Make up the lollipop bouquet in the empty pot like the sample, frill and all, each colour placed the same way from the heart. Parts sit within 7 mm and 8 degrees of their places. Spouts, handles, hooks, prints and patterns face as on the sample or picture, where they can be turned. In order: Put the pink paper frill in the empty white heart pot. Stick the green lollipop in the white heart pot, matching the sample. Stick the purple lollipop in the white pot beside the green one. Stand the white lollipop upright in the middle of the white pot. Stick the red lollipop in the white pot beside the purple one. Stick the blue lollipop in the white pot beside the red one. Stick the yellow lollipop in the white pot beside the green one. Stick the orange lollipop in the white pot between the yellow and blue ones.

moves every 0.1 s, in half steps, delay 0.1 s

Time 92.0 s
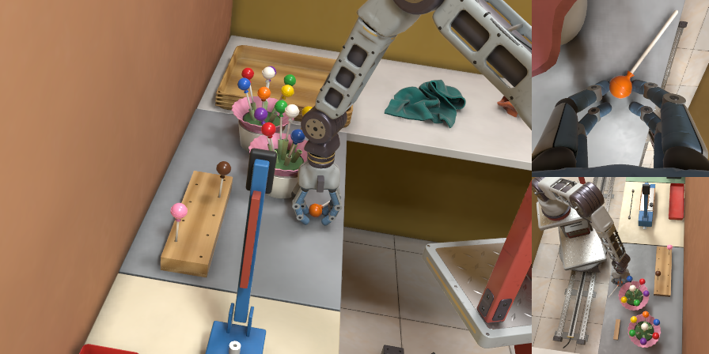C535 R554722536509600502600491499028t518478647i518522647m482519647r482480647e576572508

Rt500504498i500495498m500497499r500502499
Rt500507497i500488496m500492497r500507497
Rt500510497i500483495m500489496r500511496
Ri500484495m500491496
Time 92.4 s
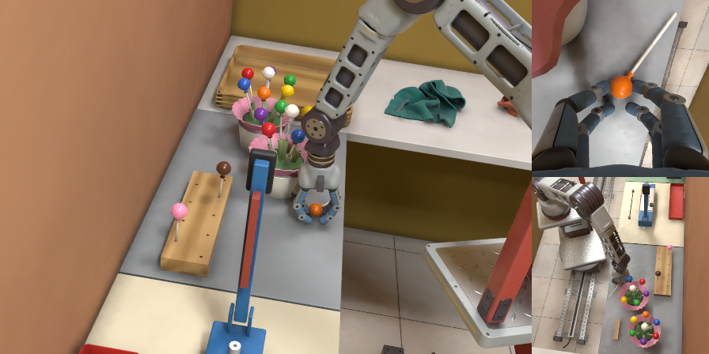C535 R554722536509600502600491499026t518480647i518522647m482513645r482485645e576572508

Rt500510497
Rm500498499r500502499
R500492500
R499474498
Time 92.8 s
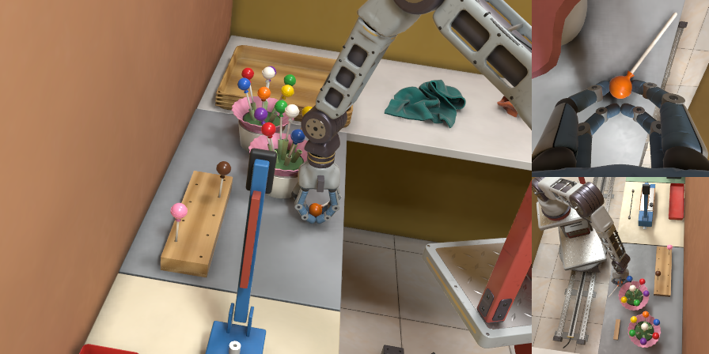C535 R554722536509600502600491499026t518480647i518521647m482507642r482492643e576572508

R499454498497502505500
R500442500489508518500
R503436503481512527500
R505432503478512533500
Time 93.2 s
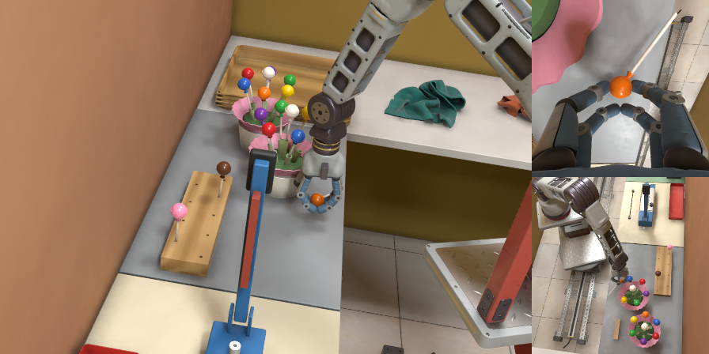C535 R553713536502600498600498496026t518480647i518521647m482507642r482492642e580566507

R505432503478512535500
R510434502479510537500
R515436502479510537500
R527440503480508538500
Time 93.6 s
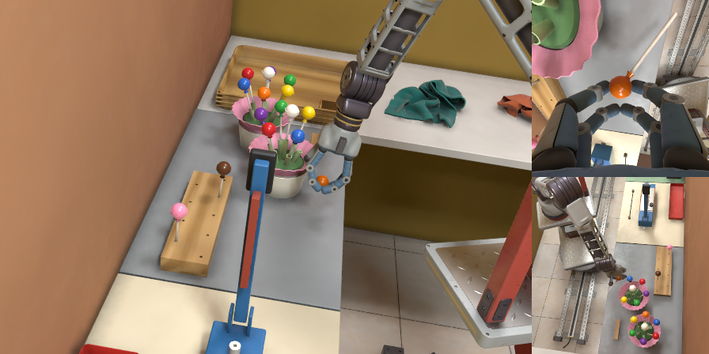C535 R554699536478596484597520487026t518480647i518521647m482507642r482492642e593555510

R533444508480506538500
R534446515480504538500
R528446520480502538500
R522444526480500538500
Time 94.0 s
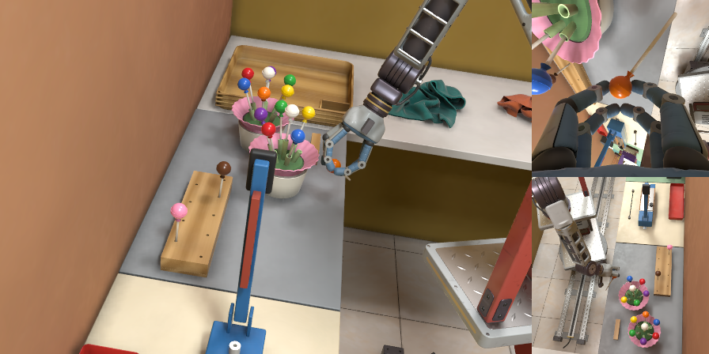C535 R559687538453584473588542478026t518480647i518521647m482507642r482492642e607550515

R515444529480498538500
R511444530480498538500
R508446530480498538500
R505444530480496538500
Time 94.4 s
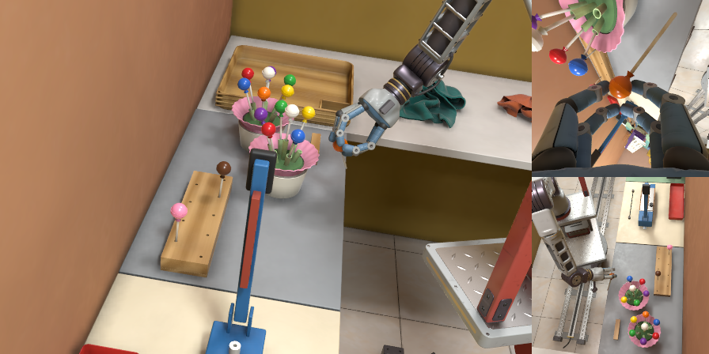C535 R562674544432562462573562471026t518480647i518521647m482507642r482492642e619553522

R504446531480494538500
R502448533479494537500
R498452537479494537500
R492458542479494537500
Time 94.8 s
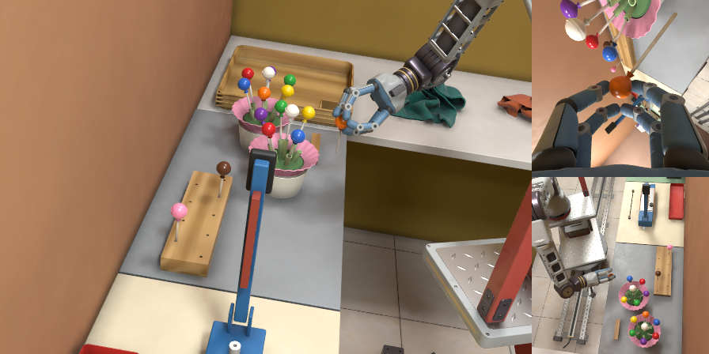C535 R562662550421537452556574464026t518480647i518521647m482507642r482492642e624560529

R484478543478492538500
R478510538476492537500
R475538532479492534500
R476552521481494530500
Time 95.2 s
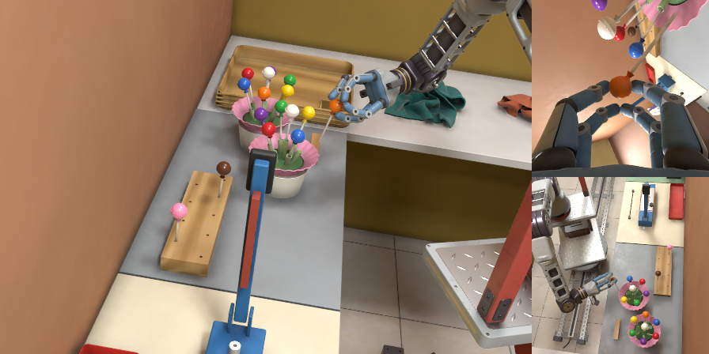C535 R558660557418512445542580456026t518480647i518521647m482507642r482492642e624573536

R484544512487496522500
R491526502
R499506498498500504500
hold
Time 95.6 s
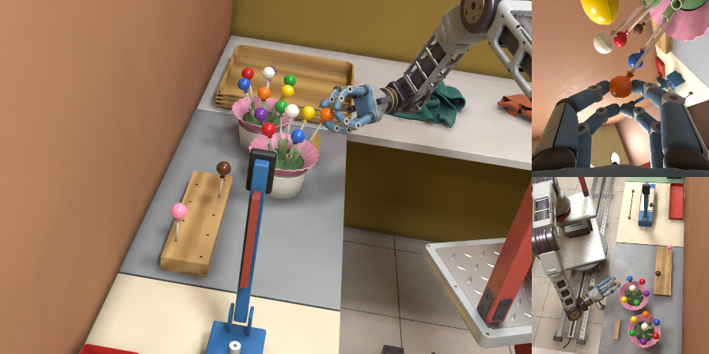C535 R556667559418498442533581451026t518480647i518521647m482507642r482492642e621591542

R500500500
hold
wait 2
R497500503
R494502505
